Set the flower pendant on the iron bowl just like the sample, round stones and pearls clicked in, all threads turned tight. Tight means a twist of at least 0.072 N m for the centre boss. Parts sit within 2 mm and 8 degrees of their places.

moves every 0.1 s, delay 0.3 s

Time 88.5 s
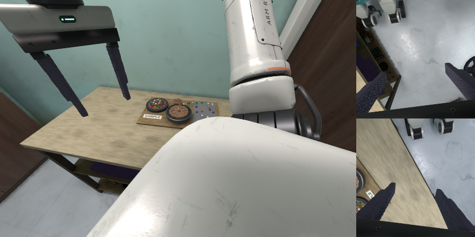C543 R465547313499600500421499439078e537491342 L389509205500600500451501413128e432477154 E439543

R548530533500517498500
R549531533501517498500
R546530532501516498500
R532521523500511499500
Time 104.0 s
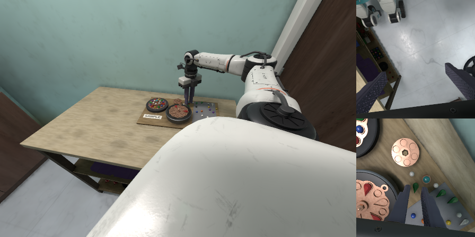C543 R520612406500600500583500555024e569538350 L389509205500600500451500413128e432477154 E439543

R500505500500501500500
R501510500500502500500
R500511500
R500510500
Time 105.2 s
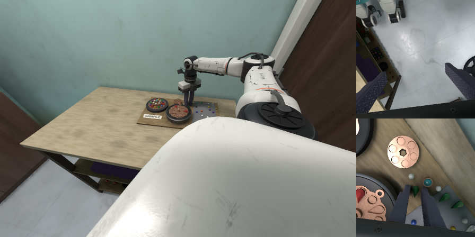C543 R520617406500600500584500554014e568538350 L389509205500600500451500413128e432477154 E439543

hold
R500488500
R499475499500498500500
R491468492500491500500
R480468483500482500500
R470481475500473500500
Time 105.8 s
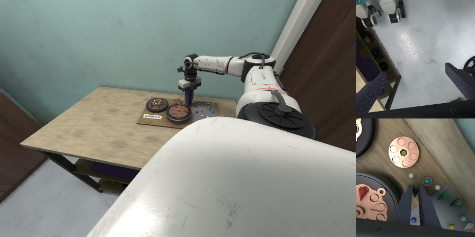C543 R519612406500600500584500555014e569538350 L389509205500600500451500413128e432477154 E439543

R463495469500466500500
R461500467500464500500
R462499468499465500500
R471500475499473500500e486496505 Le500500500
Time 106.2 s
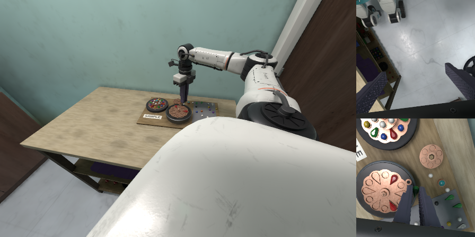C543 R507603396500600501556499583014e568537350 L389509205500600500451500413128e432477154 E439543

R482501484499483500500
R491500493499492500500
R498502497
R500501500500500501500
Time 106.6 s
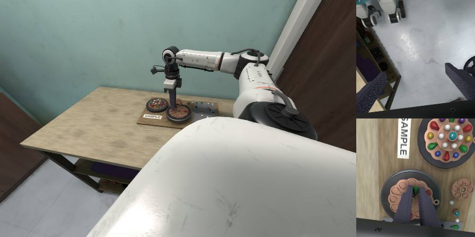C543 R494603385500600500518500598014e562536353 L389509205500600500451500413128e432477154 E439543

hold
hold
R500503500
R500507500
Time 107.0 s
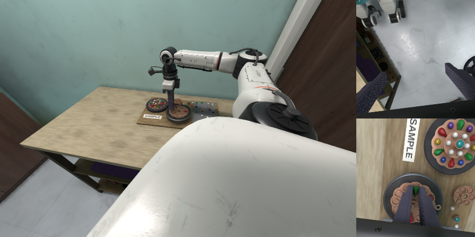C543 R493603384500600500516500599014e562536353 L389509205500600500451500413128e432477154 E439543

R500508500
R500507500
R500505500
R500503500500500500505
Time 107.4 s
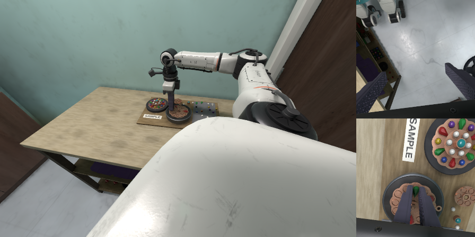C543 R493606384500600500516500599014e562536353 L389509205500600500451500413128e432477154 E439543

hold
hold
hold
hold
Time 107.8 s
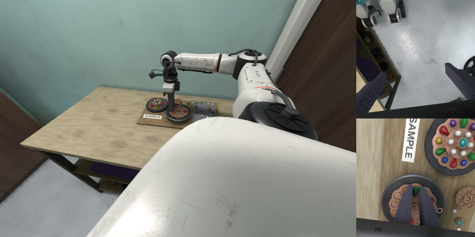C543 R493607384500600500516500599019e562536353 L389509205500600500451500413128e432477154 E439543

hold
R500494500
R502487501500498500505
R514485509500489500500
R527487518500478500500
R541497528500467500500
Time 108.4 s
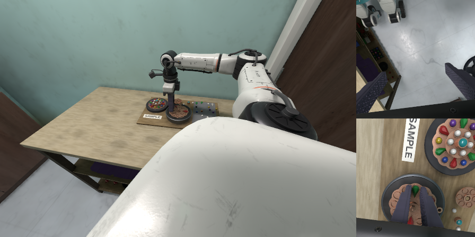C543 R494605384500600500515500599019e562536352 L389509205500600500451500413128e432477154 E439543

R552509534500459499500
R555513536500457500500
R553512536500457500500
R552512535501457500500
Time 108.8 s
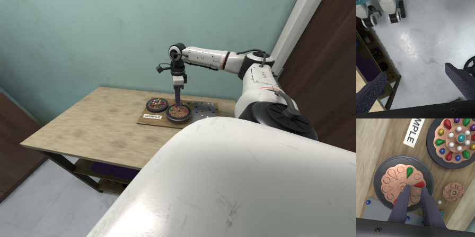C543 R508602394500600500476500597024e570537349 L389509205500600500451500413128e432477154 E439543

R551514534501458499500
R542513528501466499500
R528510519501476499500
R515506511501486500500
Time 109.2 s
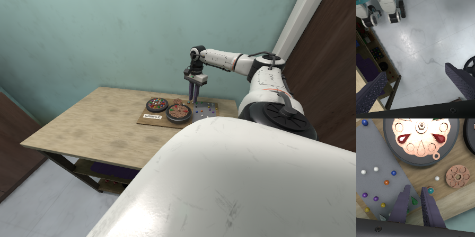C543 R532608409499600500422500562024e574538347 L389509205500600500451500413128e432477154 E439543

hold
hold
hold
R500505500500500499500
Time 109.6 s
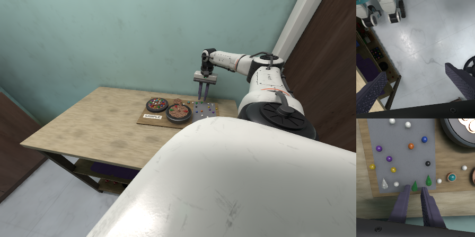C543 R543612417499600500406499535024e573538348 L389509205500600500451500413128e432477154 E439543

R500510499500499499500
R500512499500499500500
R500510500
R500506500
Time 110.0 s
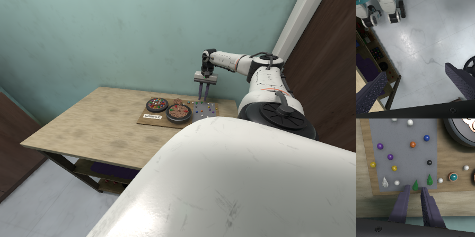C543 R543613417500600500406500535024e573538348 L389509205500600500451500413128e432477154 E439543

R500503500500500500487
hold
R500500500
hold
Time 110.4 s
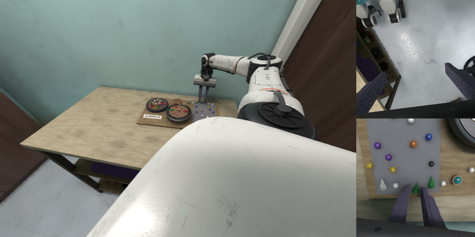C543 R543617416500600500406500534024e572538348 L389509205500600500451500413128e432477154 E439543

hold
hold
hold
hold
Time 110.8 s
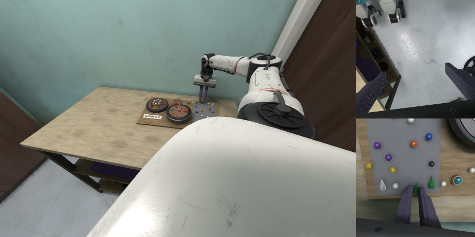C543 R543617416500600500406500534014e572538348 L389509205500600500451500413128e432477154 E439543

R500492500
R498485498500501500500
R488483491500504500500
R476484482500507500500
R464484472500510500500
R455483464499513500500
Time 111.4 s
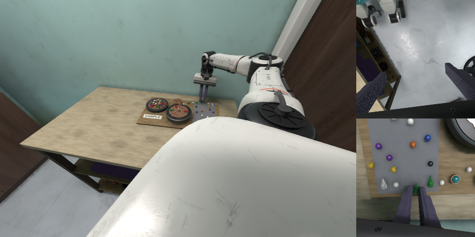C543 R542613415500600500407500536014e574538347 L389509205500600500451500413128e432477154 E439543

R451486462499514500500
R452491463499514501500
R463495471499511501500
R476498481499507500500
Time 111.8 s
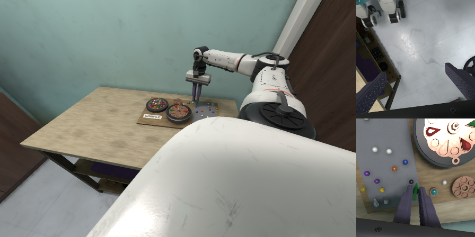C543 R525605402500600501414500551014e575537347 L389509205500600500451500413128e432477154 E439543

R488500491
hold
hold
hold
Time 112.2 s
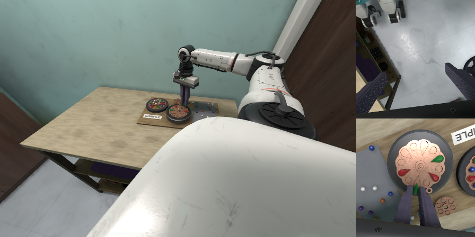C543 R511603392501600501422500563014e572537348 L389509205500600500451500413128e432477154 E439543

R500504500
R500507500
R500508500
R500507500
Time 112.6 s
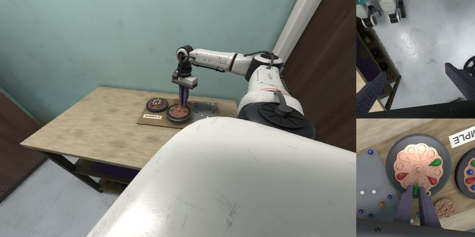C543 R511604391500600500422500563014e572537348 L389509205500600500451500413128e432477154 E439543

R500505500
R500503500500500501510
R500501500500500500506
hold
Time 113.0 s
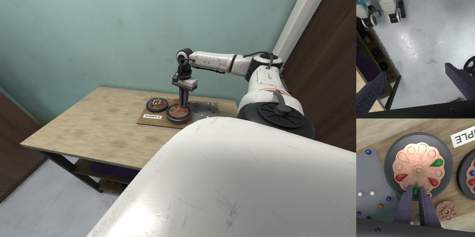C543 R511607391500600500422500563014e572537348 L389509205500600500451500413128e432477154 E439543

hold
hold
hold
hold
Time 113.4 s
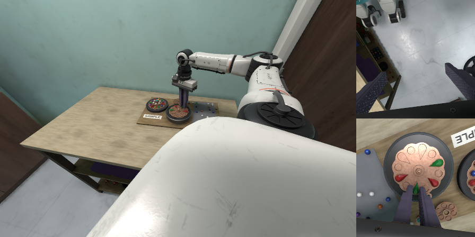C543 R511607391500600500422500563020e572537348 L389509205500600500451500413128e432477154 E439543

hold
R500495500
R502490501500500500504
R509491509500498500500
R518497519500496500500
